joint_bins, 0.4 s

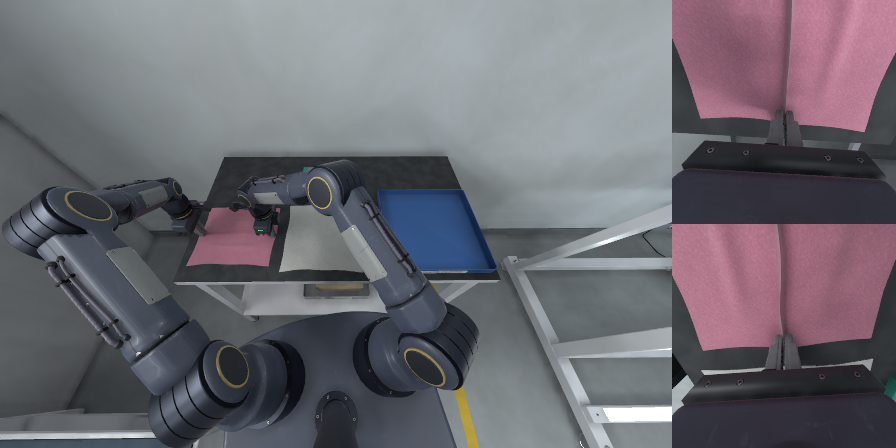R joints -32 77 6 58 -26 60 -29, 509 148 774, 0 0 -100, 98 -18 0, 2. L joints 23 52 2 70 -26 53 -107, 556 401 774, 0 0 -100, -98 18 0, 2. Torso joints 472. Base. Camera 43 -10 1474, 55 -9 -83, -17 -99 0

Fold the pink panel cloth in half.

128 120 130 121 130 142 123 0 124 121 131 120 130 143 127 4 128 128 128 128
